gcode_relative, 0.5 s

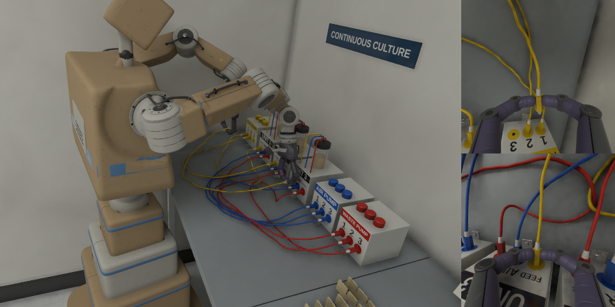R 490 -224 33, -5 -27 -96, 17 95 -28, 5, tips 0 -12 129, 0 9 130. L 460 159 81, 0 28 -96, 0 96 28, 7, tips 0 13 129, 0 -10 130. Base. Camera -212 -938 635, 48 75 -46, 86 -51 7

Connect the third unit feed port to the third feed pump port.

T1 G91 G1 X4.9 Y-1.8 Z0.0 A0.0 B0.0 C0.0 S0.0
T1 M100 (thumb) 0.0 0.0 -0.9
T1 M100 (index) 0.0 0.7 1.9
T2 G91 G1 X-0.5 Y0.4 Z-0.1 A0.0 B0.0 C0.0 S0.0
